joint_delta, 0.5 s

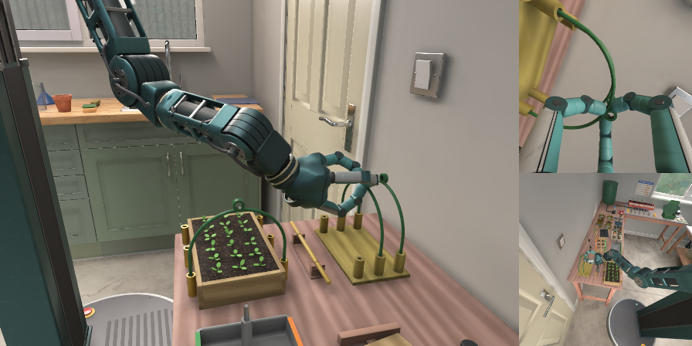R joints 54 23 60 36 -58 -61, 545 -362 142, 99 -10 -14, 14 -1 99, 11, tips 0 -8 135, 14 8 135, -15 8 135. Torso joints 688. Camera 184 -836 374, 29 89 -35, 95 -31 0

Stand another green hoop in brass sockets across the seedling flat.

R500488600473428557489t500505497i489494493m510494493
